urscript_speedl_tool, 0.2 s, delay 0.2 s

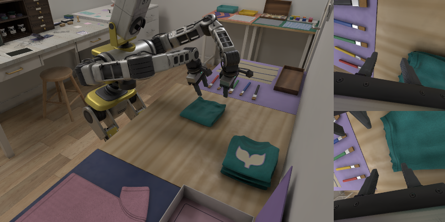R 180 576 1052, 36 92 17, -54 36 -76, 54. L 305 576 1037, 15 93 33, -54 36 -76, 54. Base. Camera 660, 0 56 83, 100 -1 0

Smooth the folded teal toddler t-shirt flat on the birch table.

speedl(in_tool([0.043, 0.148, -0.056, -0.11, 0.01, 0.56]), a=5) # right
rq_move(130) # right
speedl(in_tool([0.002, 0.001, -0.002, -0.19, -0.15, -0.52]), a=5) # left
rq_move(130) # left
set_base([0.000, 0.000, 0.00])
